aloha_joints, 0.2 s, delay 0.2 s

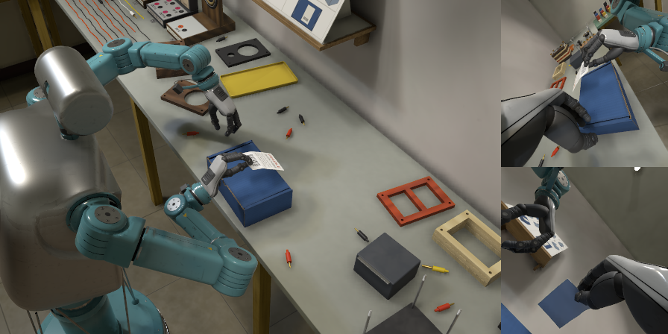R joints 79 34 -106 127 -59 -99 91, 539 -92 944, 98 0 -22, 22 8 97, 0, tips 16 43 124, 21 53 125, 5 52 125. L joints 100 37 -73 99 89 -70 0, 553 84 926, -3 3 -100, -47 88 4, 23, tips 15 -28 124, 21 -66 126, 4 -66 125. Torso joints 175. Base. Camera 64 -1005 1969, 33 62 -71, 88 -48 -1
[1.739, 0.647, -1.274, 1.730, 1.555, -1.215, -0.004, 0.24, 0.015, -0.028, 0.124, 0.021, -0.066, 0.126, 0.004, -0.066, 0.125, 1.373, 0.595, -1.843, 2.217, -1.035, -1.736, 1.593, 0.00, 0.016, 0.043, 0.124, 0.021, 0.053, 0.125, 0.005, 0.052, 0.125, 0.175, 0.000, 0.000, 0.000]

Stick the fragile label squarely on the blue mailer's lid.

[1.760, 0.281, -1.306, 1.310, 1.592, -1.251, -0.243, 0.24, 0.015, -0.028, 0.124, 0.021, -0.066, 0.126, 0.004, -0.066, 0.125, 1.214, 0.523, -1.791, 2.153, -1.113, -1.718, 1.530, 0.00, 0.018, 0.062, 0.116, 0.020, 0.042, 0.120, 0.005, 0.044, 0.122, 0.175, 0.000, 0.000, 0.000]
